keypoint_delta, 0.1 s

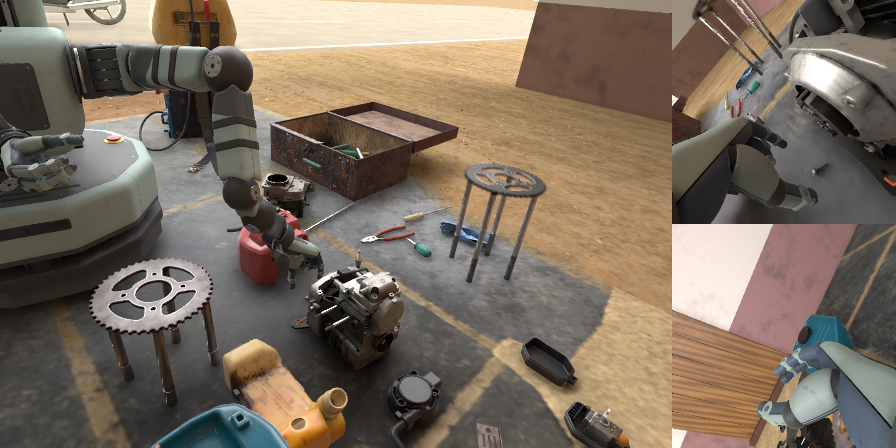R -345 223 529, 96 -29 0, 11 37 -92, 34, tips 13 16 105, 19 63 105, 6 62 105, -9 34 55. L -29 588 744, 6 99 -9, -84 0 -55, 38, tips 12 -5 105, 13 -75 106, 5 -37 61, -8 -34 54. Camera 646, 3 51 86, 100 -6 0

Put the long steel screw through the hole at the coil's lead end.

R500500500500503496499499504t500499500i500500500m500500500r500500499 L501455504492496483510500496t500508499i500493499m500500501r500500501
